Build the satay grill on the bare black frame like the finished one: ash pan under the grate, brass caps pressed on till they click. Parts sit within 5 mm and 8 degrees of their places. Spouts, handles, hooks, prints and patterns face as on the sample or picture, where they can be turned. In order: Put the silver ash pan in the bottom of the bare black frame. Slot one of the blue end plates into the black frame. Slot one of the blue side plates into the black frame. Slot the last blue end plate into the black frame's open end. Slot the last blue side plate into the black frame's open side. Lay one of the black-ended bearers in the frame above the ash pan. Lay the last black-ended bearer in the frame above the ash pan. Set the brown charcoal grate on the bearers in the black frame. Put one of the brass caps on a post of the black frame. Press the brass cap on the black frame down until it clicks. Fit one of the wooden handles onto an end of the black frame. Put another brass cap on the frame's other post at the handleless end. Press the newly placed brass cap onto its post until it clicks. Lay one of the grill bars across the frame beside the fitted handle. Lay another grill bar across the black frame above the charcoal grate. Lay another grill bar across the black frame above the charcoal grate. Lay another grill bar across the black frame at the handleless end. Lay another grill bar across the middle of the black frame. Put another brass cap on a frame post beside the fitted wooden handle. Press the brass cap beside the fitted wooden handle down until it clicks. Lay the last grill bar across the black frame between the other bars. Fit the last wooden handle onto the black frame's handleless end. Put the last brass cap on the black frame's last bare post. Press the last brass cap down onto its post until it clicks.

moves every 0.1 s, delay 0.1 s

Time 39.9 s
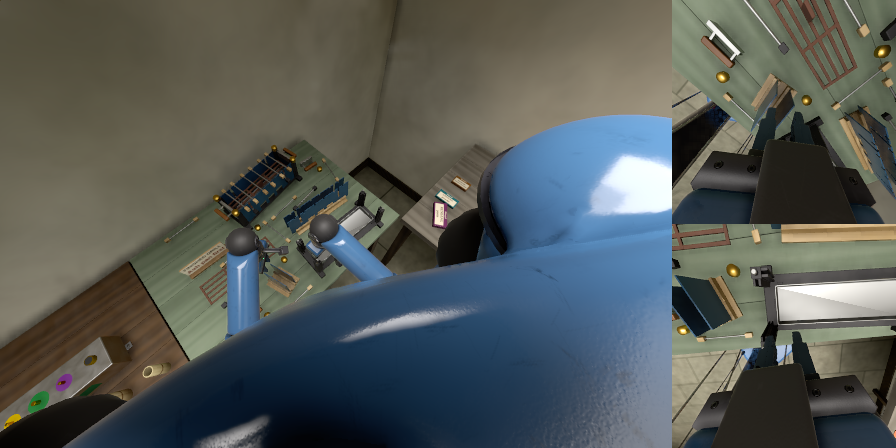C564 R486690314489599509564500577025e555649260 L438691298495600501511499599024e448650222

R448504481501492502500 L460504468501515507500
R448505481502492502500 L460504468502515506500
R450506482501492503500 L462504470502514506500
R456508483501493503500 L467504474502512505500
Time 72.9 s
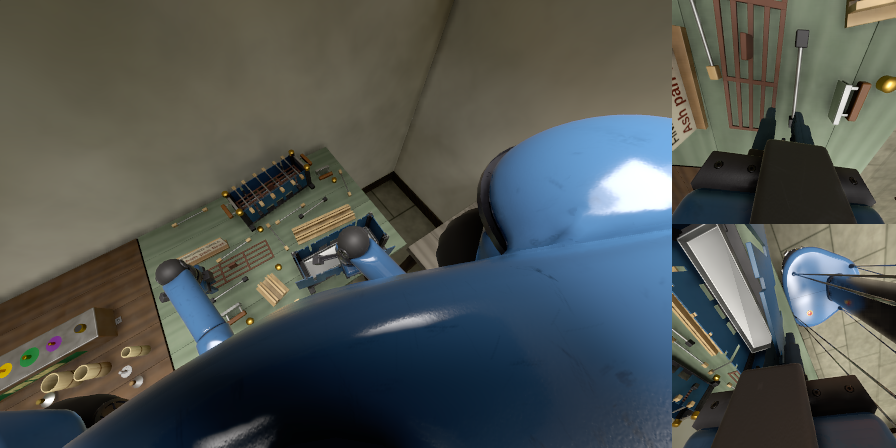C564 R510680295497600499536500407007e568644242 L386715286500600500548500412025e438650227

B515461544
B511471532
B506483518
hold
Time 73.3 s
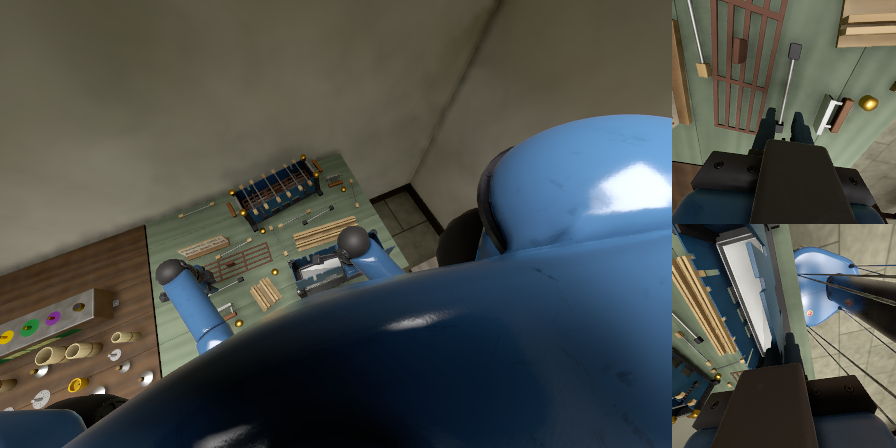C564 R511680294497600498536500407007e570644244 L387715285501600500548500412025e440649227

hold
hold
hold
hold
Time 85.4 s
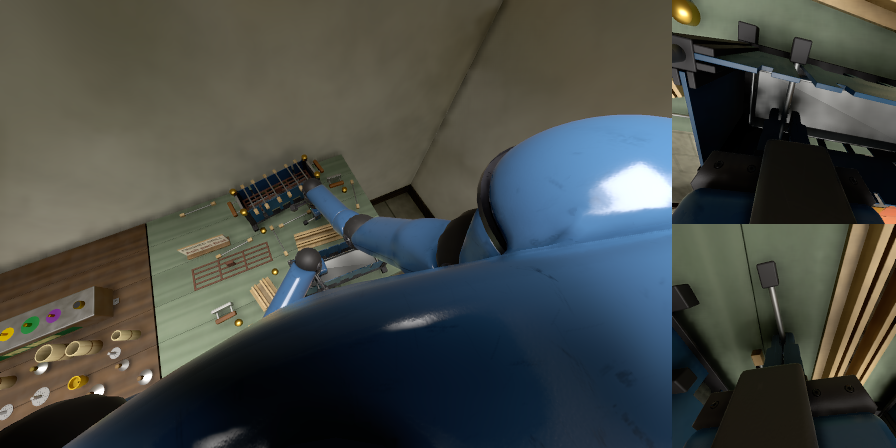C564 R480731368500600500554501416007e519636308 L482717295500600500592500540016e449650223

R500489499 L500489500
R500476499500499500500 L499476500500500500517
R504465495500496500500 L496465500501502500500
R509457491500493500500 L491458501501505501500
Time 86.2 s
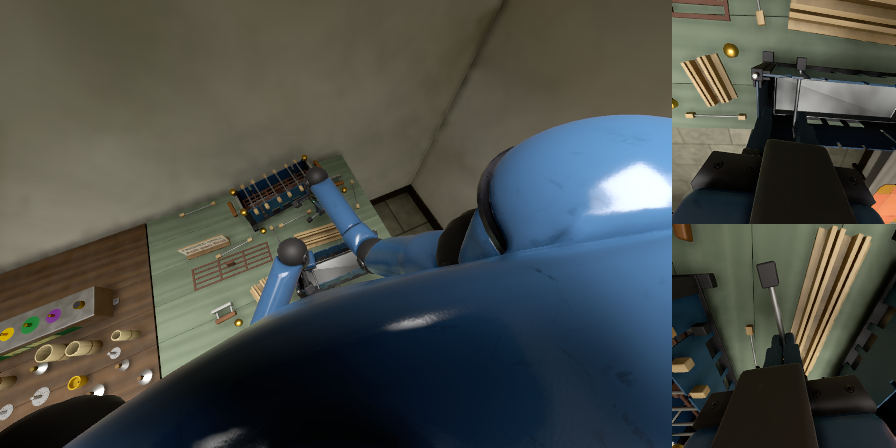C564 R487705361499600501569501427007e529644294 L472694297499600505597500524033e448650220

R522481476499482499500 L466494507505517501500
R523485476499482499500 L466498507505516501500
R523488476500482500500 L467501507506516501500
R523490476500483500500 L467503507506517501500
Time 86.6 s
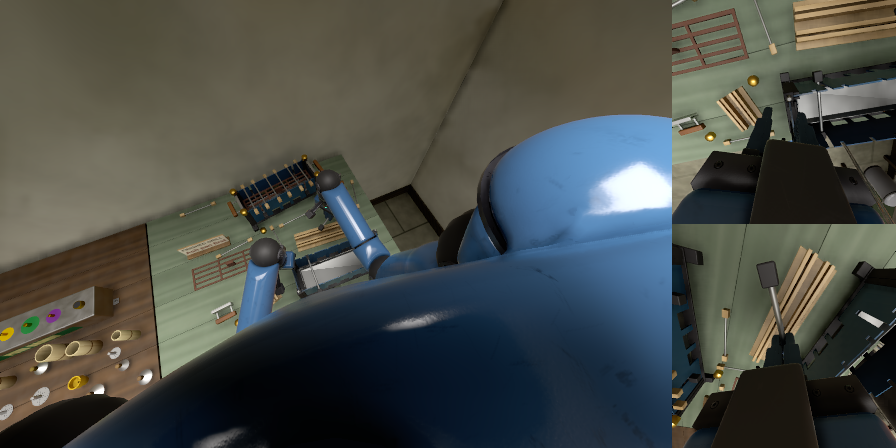C564 R497697350500600500586500449007e537648283 L457692300501599513600499498033e448650216

R522492476500483499500 L467505506505517500500
R522493477500483499500 L468507506505517500500
R522493477499482499500 L468507506505517499500
R522494477499482500500 L467507506505517499500
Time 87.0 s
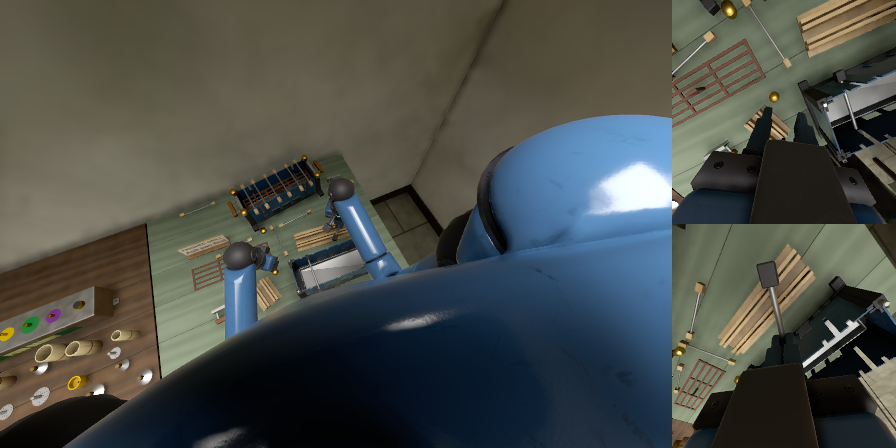C564 R507694340500600500597500474007e544650272 L443694303506598520596500472033e449650213

R522495477500483500500 L468507507505516499500
R522496477500483500500 L468507507505516498500
R523496476500483499500 L468507506505517498500
R522497476500483499500 L469507505505517498500
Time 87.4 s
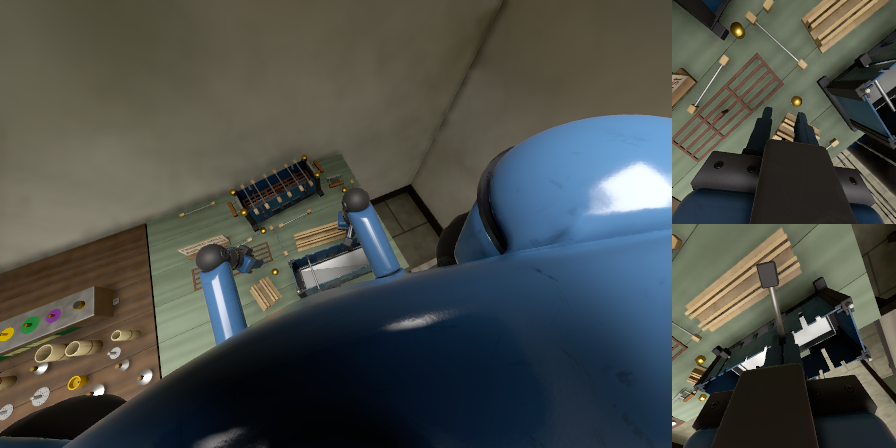C564 R517692329500600500600500501007e549650260 L428698306516596525586499449033e450650217

R522499477500483500500 L469507505504517497500
R522501477500483500500 L468508505504517497500
R519504479500484499500 L468509505504516497500
R516507483500487499500 L469510505503516497500
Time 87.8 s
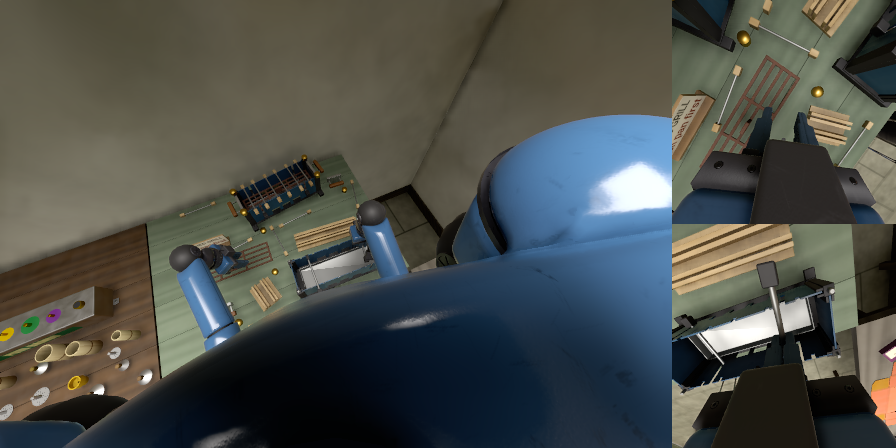C564 R527692319500600500596500527007e554647247 L414701309527593526570500428033e445650227

R511510489500492500500 L468512505503517497500
R506511494500496500500 L469513505503517496500
R502507498500498500500 L472515504502515496500
L476516503502512497500
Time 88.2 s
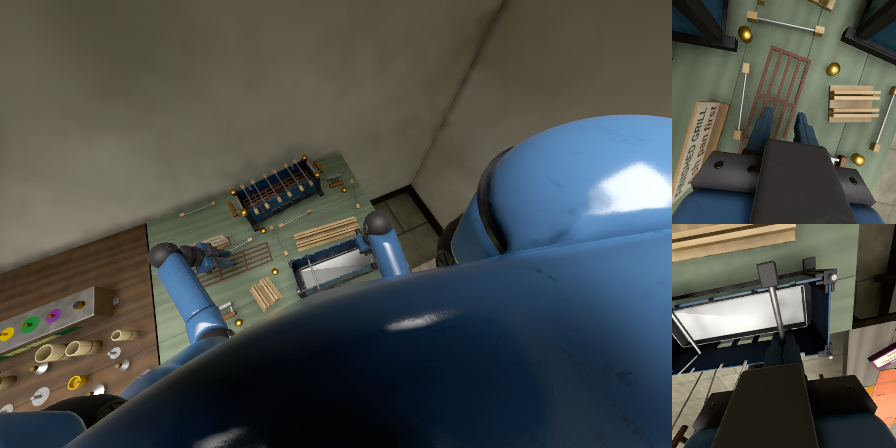C564 R531696315500600500593500538007e555645239 L401707311539589522550500413033e433647238

R500500500 L484515502501508499500
L492512501500505500500
L497507500
hold
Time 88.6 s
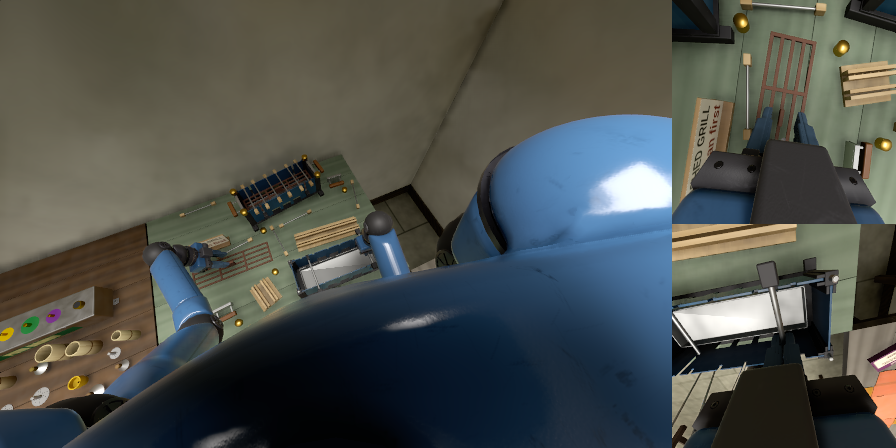C564 R531696315500600500593500538007e555645239 L394713311544588518539500408033e424643245

hold
R500500500
hold
hold
R500504499
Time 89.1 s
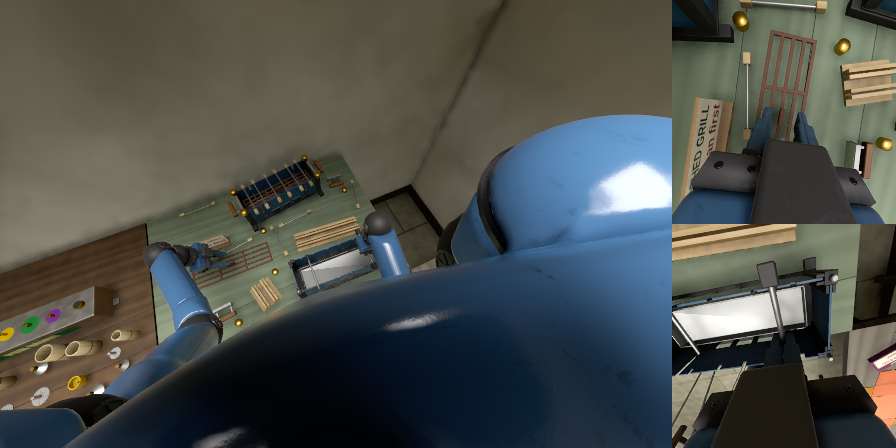C564 R531696315500600500593500538007e555645239 L394713311543588518539500408033e424643246

R500508499
R500508499
R500508500
R500510500
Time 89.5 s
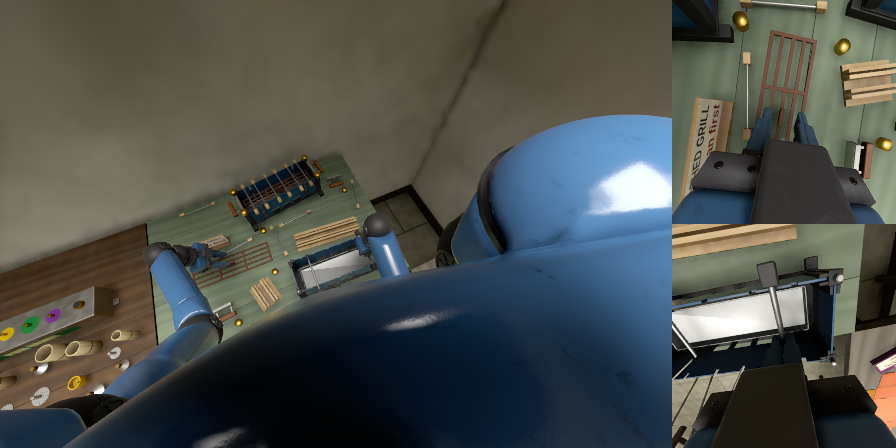C564 R531700315500600500593500538007e555645239 L394713311543588518539500408033e424643246

R500513500 L500501500
R500520499 L500508500
R500526500 L500516500501500500500
R500525500 L500521500
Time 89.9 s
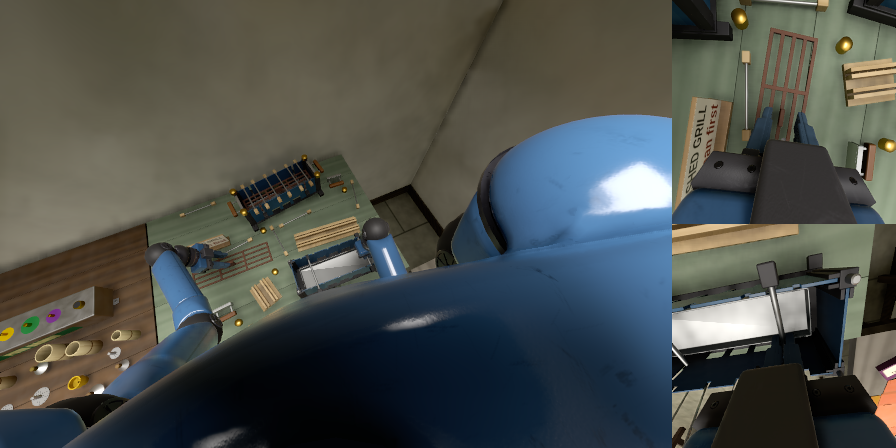C564 R531707314500600500593500538007e555645238 L394716311543588518539500408033e424643246

R500520500500499500500 L500523500
R500515500 L500519500
R500511500500498500500 L500513500
R500506500 L500506500
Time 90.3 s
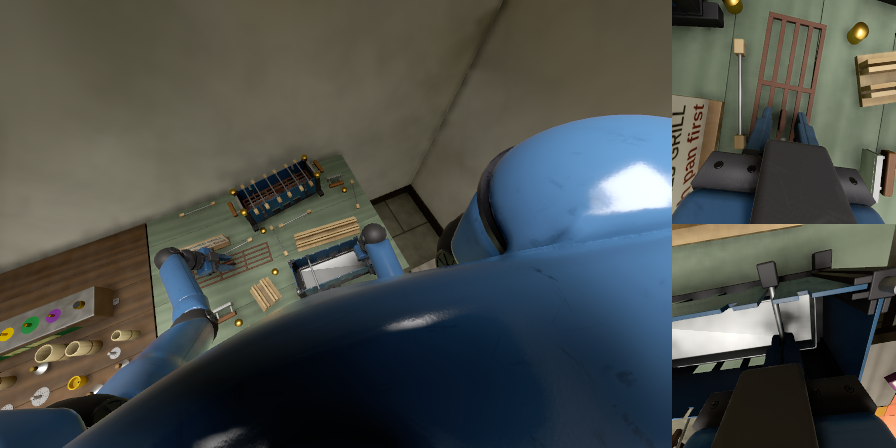C564 R531716314500600500592500539007e555645239 L395725311544588519539500408033e421642248

hold
hold
R500500499500499500510 L500500500500500500467
hold
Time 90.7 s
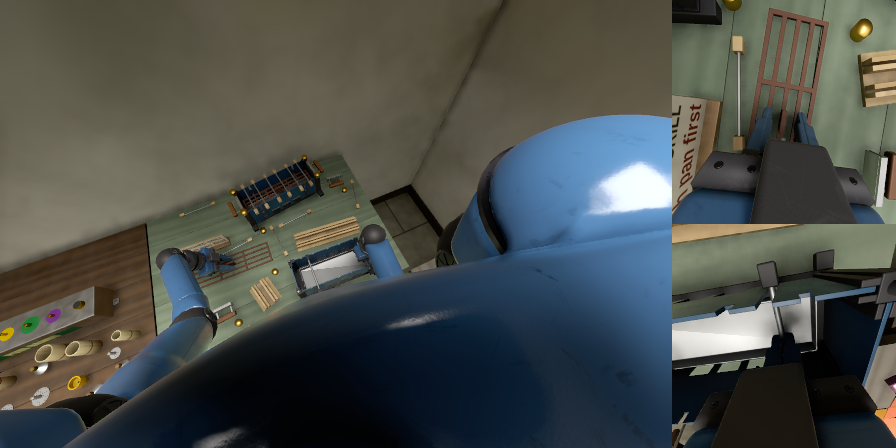C564 R531717315500600500592500539007e555645240 L395726311543588519540500408033e421641249

hold
hold
R500499500
hold
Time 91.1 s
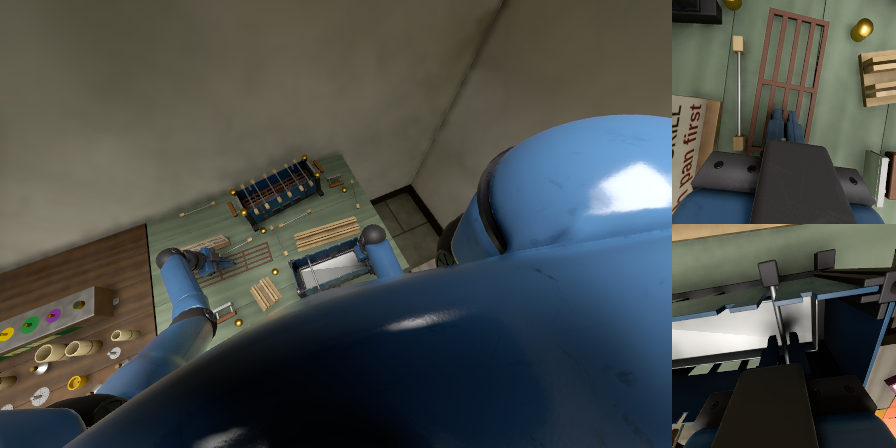C564 R531717314501600500592500540017e555645239 L395726312543588519539500408007e421641249

hold
hold
R500488500 L500488500
R500476501500500500513 L500474500
R497464505 L503459500
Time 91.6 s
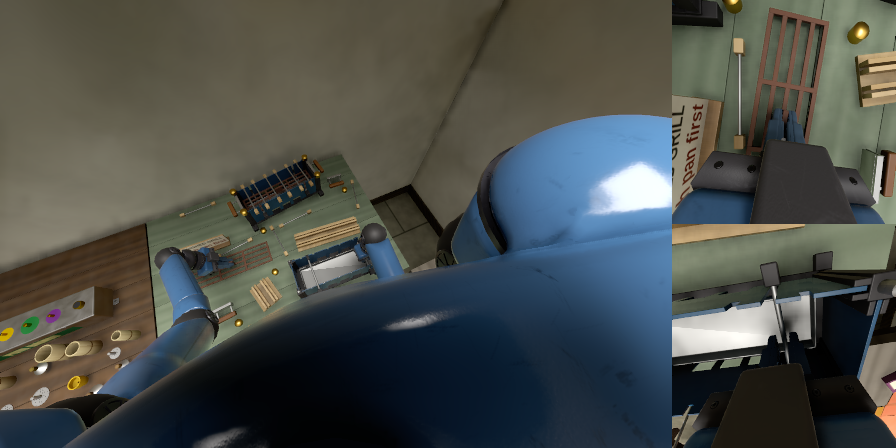C564 R532713314501600500592500540017e555645239 L395723311543588519540500408007e422642248

R493457512 L510450499
R486461523 L519449499500501500500
R480471534 L529454500
R476482541 L538461500
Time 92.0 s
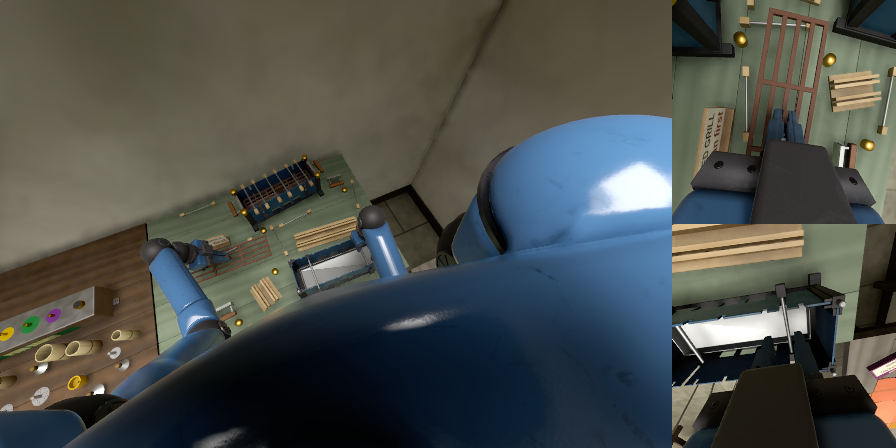C564 R527697323501600500592499540030e554647246 L401702311543589518539500408007e429645243

R473490544 L544468500
R472496545 L549475499
R473500545 L551479498
R473502544 L553484498501501499500
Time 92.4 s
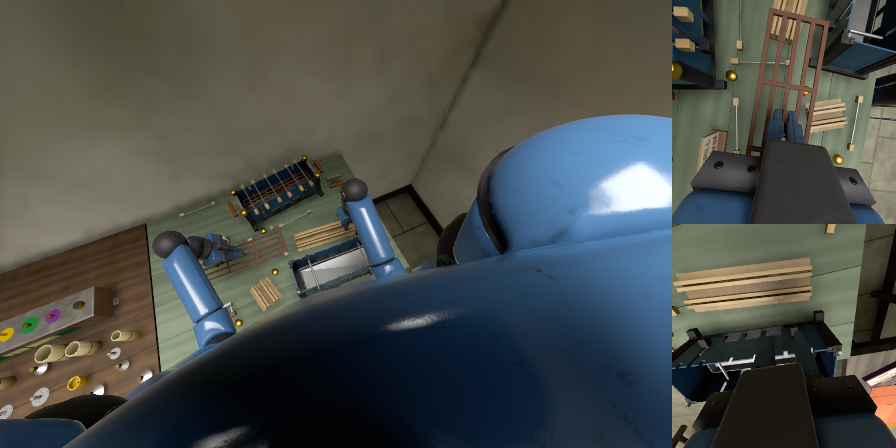C564 R515693342501600499592500540030e546650267 L421690310543589518539500408007e439648235

R473503544 L554487498
R476503540 L555490499500501499500
R479502534 L554493499
R484501525 L555494499
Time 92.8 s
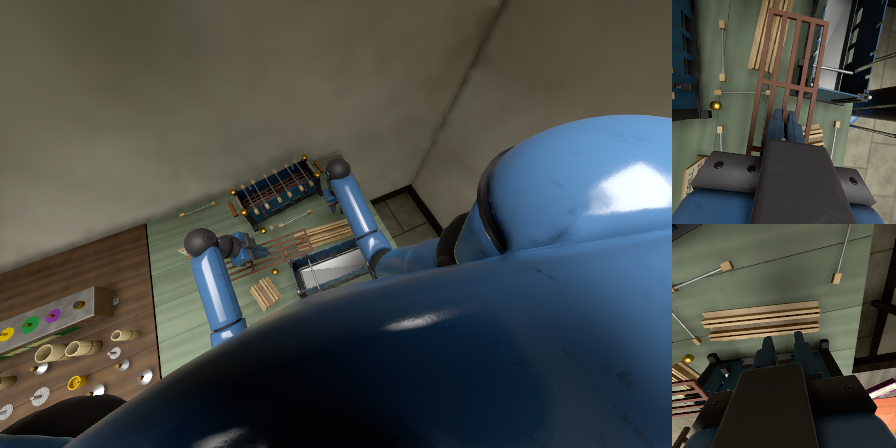C564 R503695360501600499592500540030e537647287 L444685310543589518538500408007e446650227

R490500517 L555495498501501499500
R496500507 L555496498
R499499501 L555496498500501499500
L555497498
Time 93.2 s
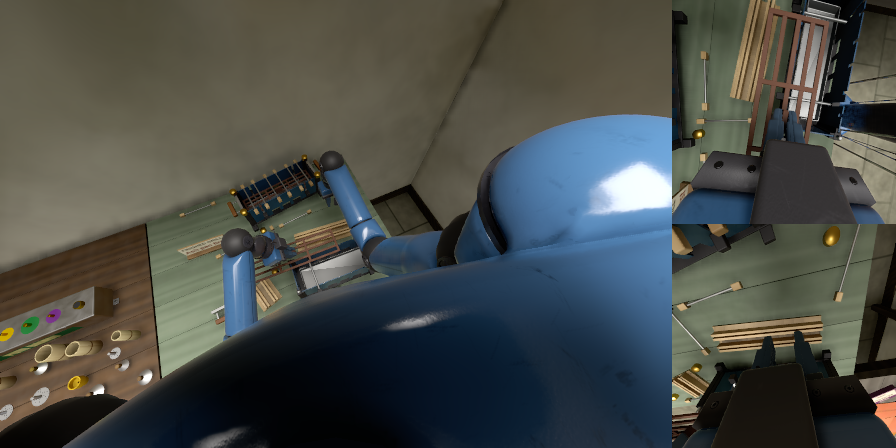C564 R499695367501600499592500540030e533645295 L468684309543589518538500407007e449650221

L555498499501501499500
L556499500
L554501500500501499500
L548506499
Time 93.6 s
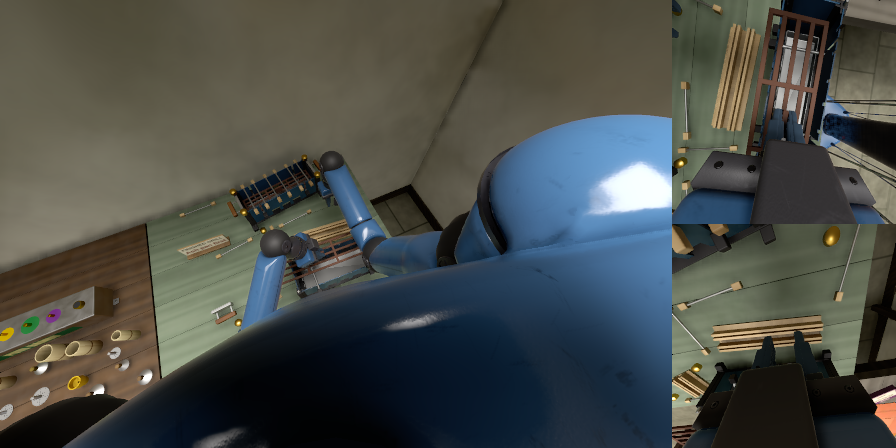C564 R499695367501600500592500540030e533645295 L493684308543589517537500407007e449650222

L539511499
L523514500501501499500
L508514500
L500508501
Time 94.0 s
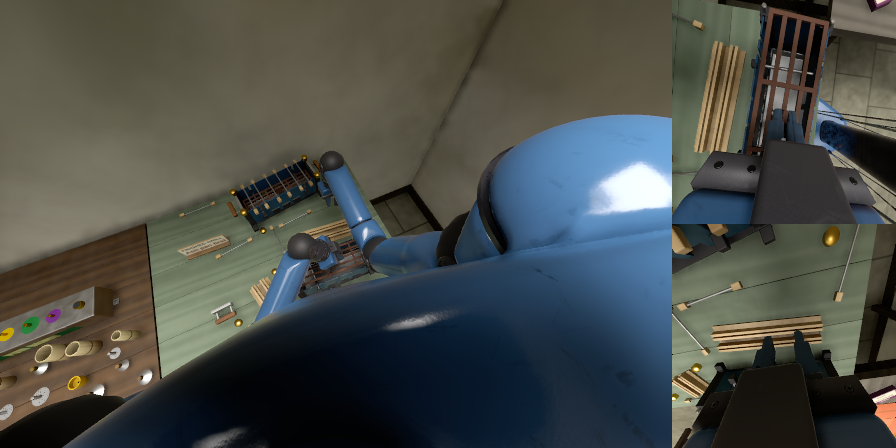C564 R499695367500600500592500540030e533645295 L506690308544588517536500407007e450650225

L499502501
hold
hold
hold
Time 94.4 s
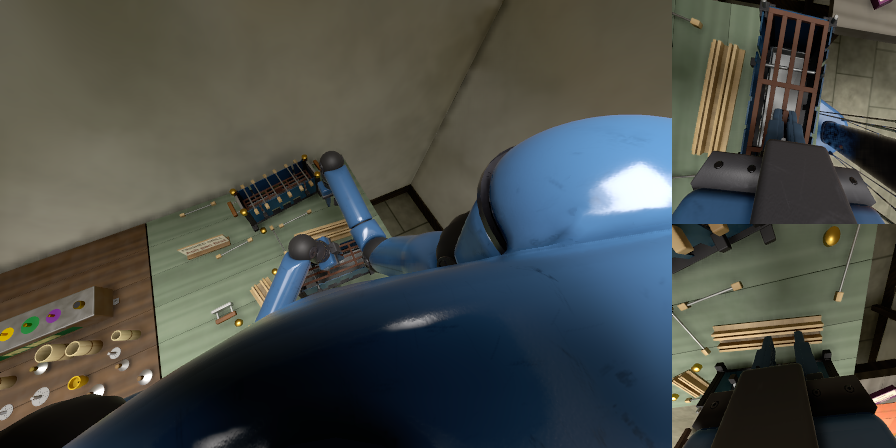C564 R499695367501600500592500540030e533645295 L506692308544588517536500407007e450650225

hold
hold
R500500499
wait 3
L500504499
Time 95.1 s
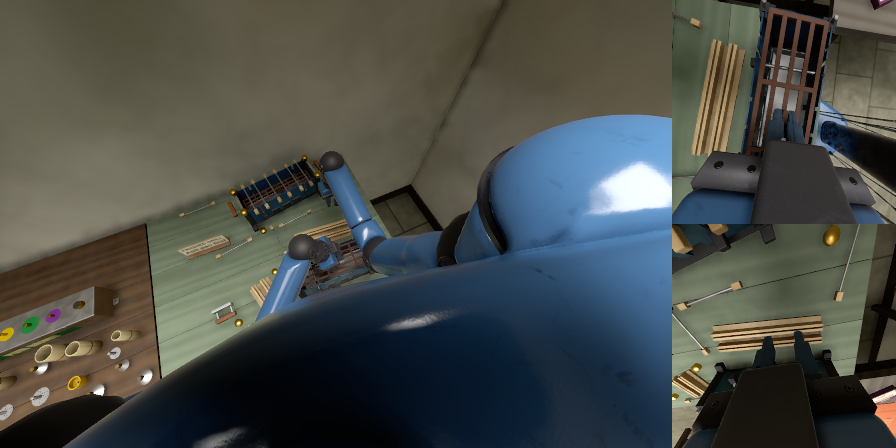C564 R499695366500600500592500540030e533645295 L506692308544588517536500407007e450650225

L500511499
L500517499
L500521499
L500523499
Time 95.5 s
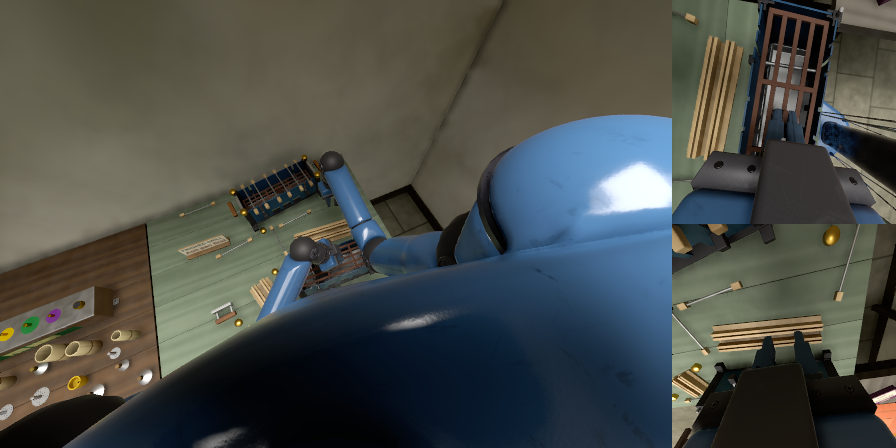C564 R499695366500600500592500540030e533645295 L506697308544588517536500407007e450650224

L500523499
L500518499
L500513500500500500510
L499507500500500500509
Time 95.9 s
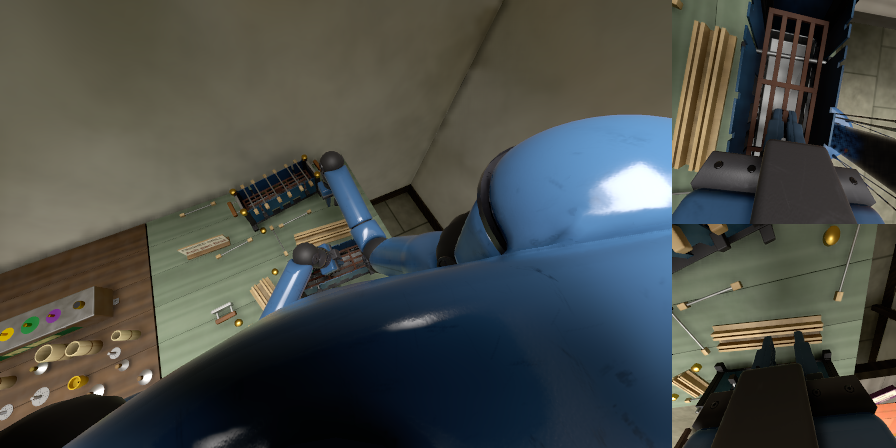C564 R499695366500600500592500540030e533645295 L507707308544588517536500407007e450650224

hold
hold
hold
hold
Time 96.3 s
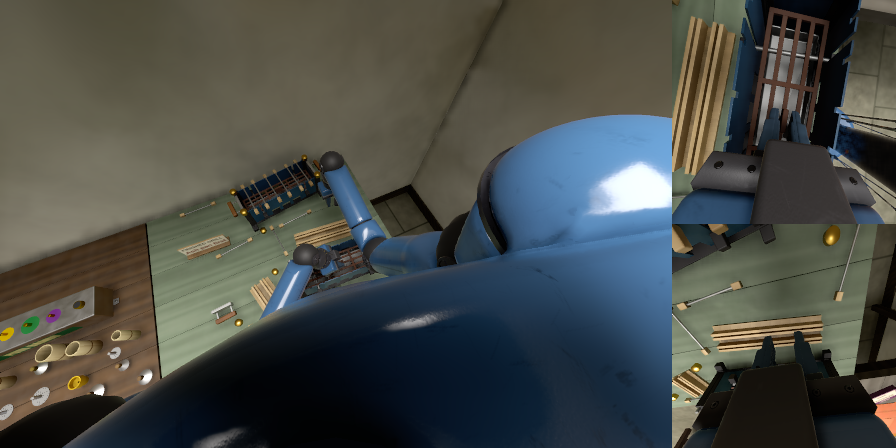C564 R499695367500600500592500540030e533645295 L506709308544588517536500407016e450650225

L500488500
L498476500500499500511
L486470500500494500500
L472470500500489500500
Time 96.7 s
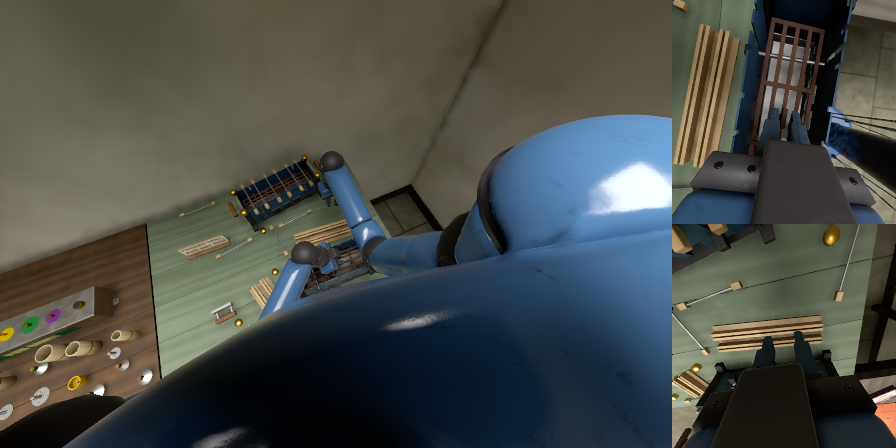C564 R499695366500600500592500540030e533645295 L505702308544588518537500407016e450650224

R500499499 L462477500500485500500
L456487500499483500500
L454493499499482501500
R499500499500501500521 L454495498500481501500
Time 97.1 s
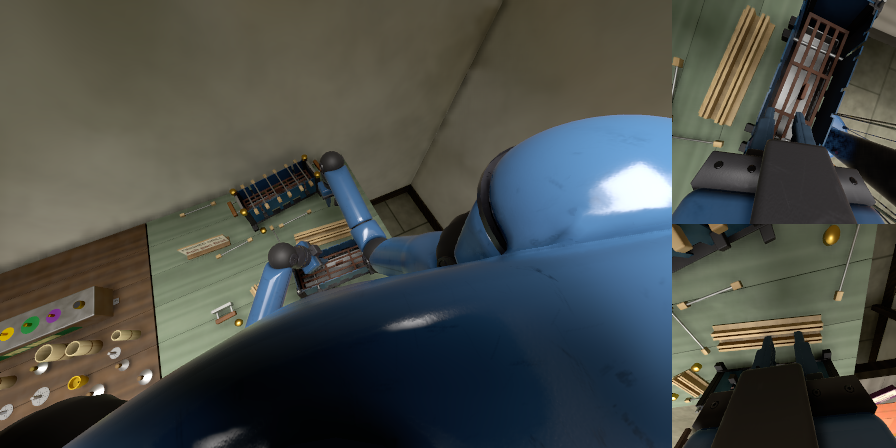C564 R499695367500600500592500540030e533645295 L488694308539588527558500419027e447650216

R493499493500504500500 L455497497500481501500
R486498485500507500500 L454498497500482501500
R477498475500511500500 L454499496500482500500
R470498468500514500500 L454500494500481500500
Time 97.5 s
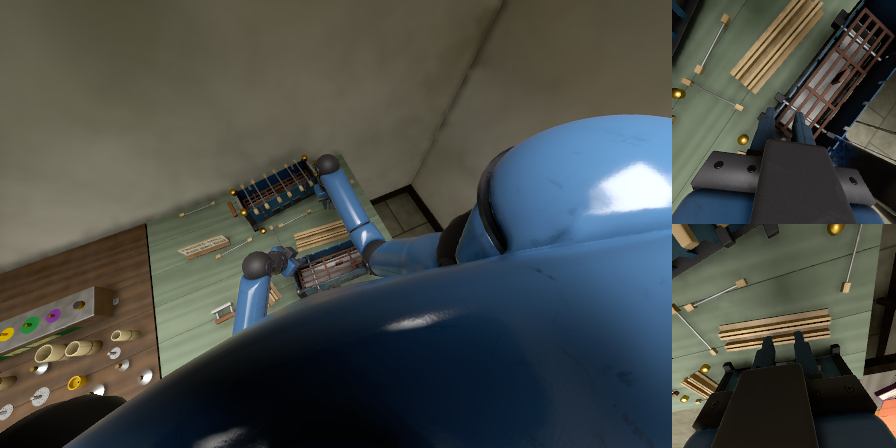C564 R495694362500600500595500533033e532645293 L467692307529589536578500438027e448649207

R467498464500516500500 L454501493499481501500
R466498464500516501500 L455501492499482501500
R466498464500516501500 L456501491500482501500
R466498464500517500500 L456501491500481501500
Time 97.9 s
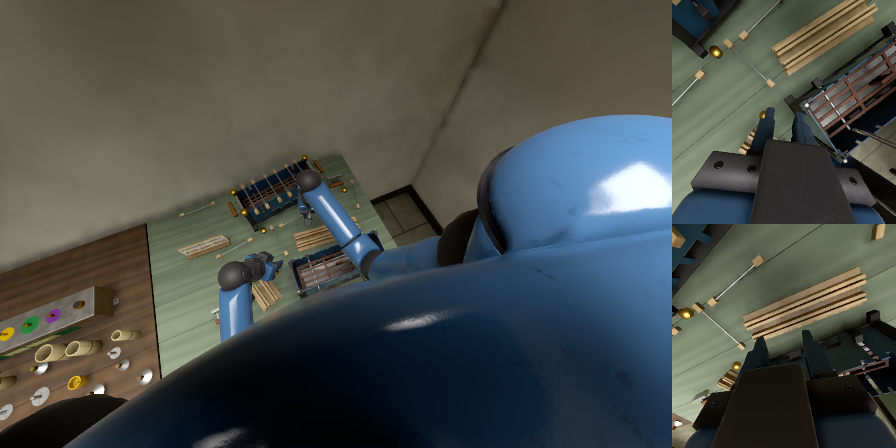C564 R480694346500600500600500509051e531647286 L448692303518589542593499462027e452648201

R466498464500517500500 L456502491499481501500
R466498464499517501500 L455503489499481500500
R466497464499517501500 L455503488500481500500
R466498463500516500500 L456503487500482501500
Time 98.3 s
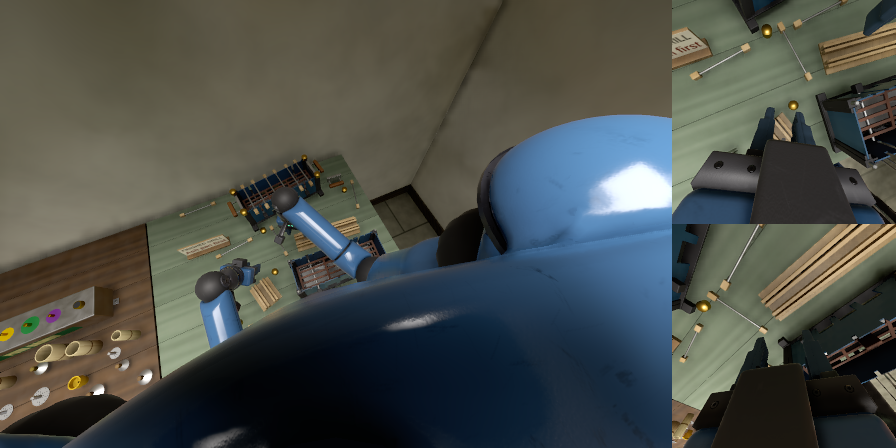C564 R465693330500600500599500483051e528647282 L428693299505589545600499490027e458647200

R466499464500516500500 L457503486499482501500
R466501465500517501500 L457503485499481501500
R468510467500516501500 L458503484500481500500
R471521470499514500500 L458502483500482500500
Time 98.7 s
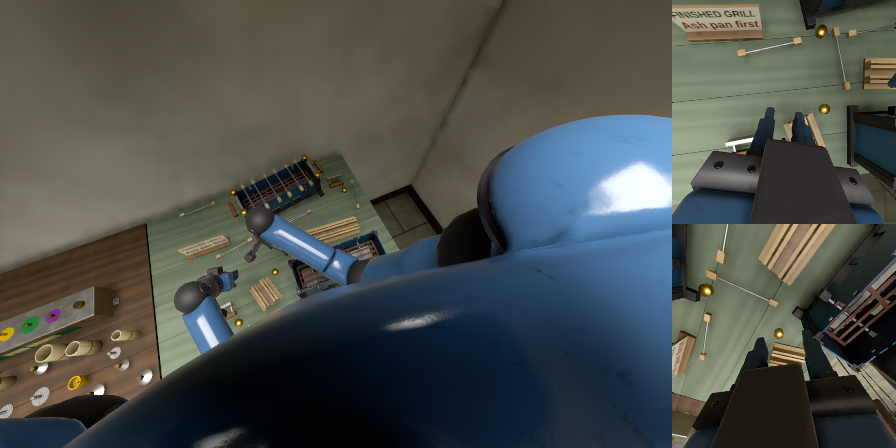C564 R450693314500600501591500459051e522646280 L409694292492589544598500518027e462647203

R478533477499511500500 L458503482499482501500
R484541484500508501500 L459504482499482501500
R491541491500504501500 L459503481499481500500
R496536496500502501500 L459503479499481500500
